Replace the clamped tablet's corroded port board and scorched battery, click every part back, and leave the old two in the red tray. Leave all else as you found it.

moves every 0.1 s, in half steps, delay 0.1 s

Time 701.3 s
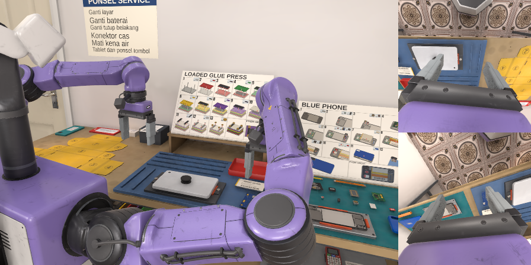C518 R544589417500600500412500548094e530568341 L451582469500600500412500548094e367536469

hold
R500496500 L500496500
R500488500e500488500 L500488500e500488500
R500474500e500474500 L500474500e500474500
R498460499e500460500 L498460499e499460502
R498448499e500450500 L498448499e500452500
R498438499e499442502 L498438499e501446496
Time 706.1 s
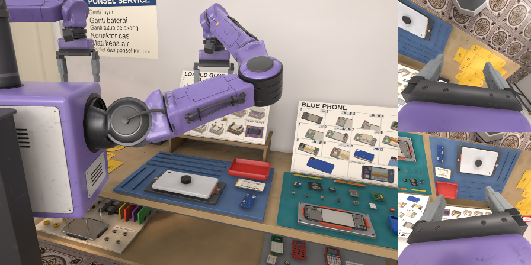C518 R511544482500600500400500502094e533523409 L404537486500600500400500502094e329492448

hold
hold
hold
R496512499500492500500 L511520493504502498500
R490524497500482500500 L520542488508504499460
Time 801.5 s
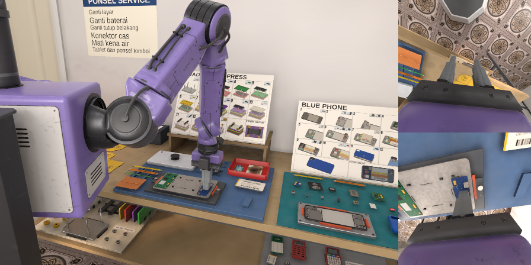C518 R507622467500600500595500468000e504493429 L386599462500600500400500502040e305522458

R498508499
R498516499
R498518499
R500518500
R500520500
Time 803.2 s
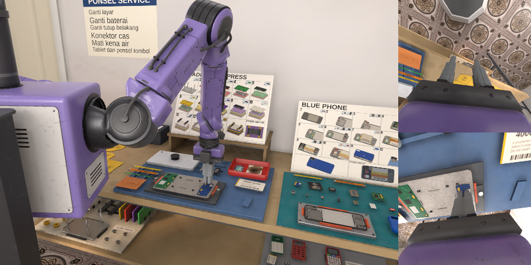C518 R509619475500600500595500468018e505494429 L386599462500600500400500502040e305522458

R533502620e510554554
R533504615e506558556
R527510597e502556551
R522514577e500550544
R515522548e500540531
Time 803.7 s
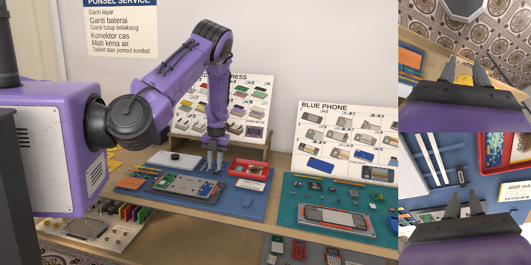C518 R516619500500600499595500468024e507505441 L386599462500600500400500502040e305522458

R508524525e499528520
R504524508e501518511
R500520500e501512508
R500514500
hold
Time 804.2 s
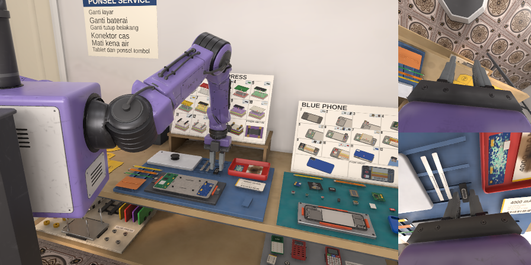C518 R518623506500600500595500468024e507512446 L386599462500600500400500502040e305522458

hold
hold
hold
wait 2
R500506500
R500510500
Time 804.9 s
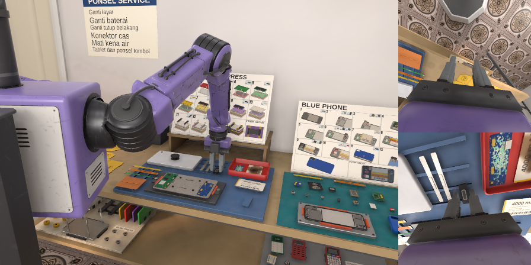C518 R518624506500600500595500468024e507512446 L386599462500600500400500502040e305522458

R500510500
hold
hold
R498500499
R498500499500500500476
hold
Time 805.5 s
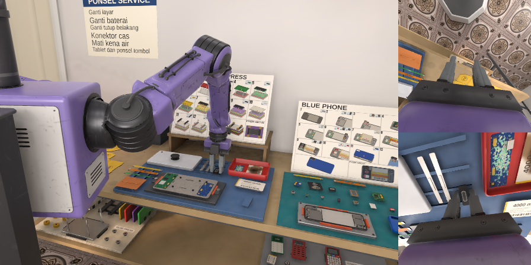C518 R518626506500600500595500468024e507513446 L386599462500600500400500502040e305522458

hold
hold
R500490497
R498470493
R492456472
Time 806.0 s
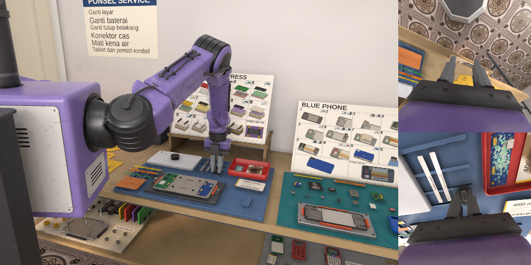C518 R518625506500600500595500469015e507513446 L386599462500600500400500502040e305522458

R482454439
R473464406e497432441
R469478387e494434438
R468492378e491440441
R468498378e489446444
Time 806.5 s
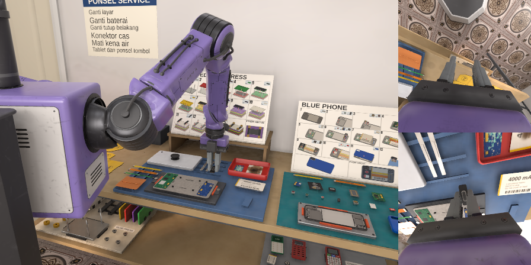C518 R514617490500600501595500468015e507501436 L386599462500600500400500502040e305522458

R470504382e486454450
R472508389e484462459
R475514410e486474476
R482520436e491490495
R491520464e495500506
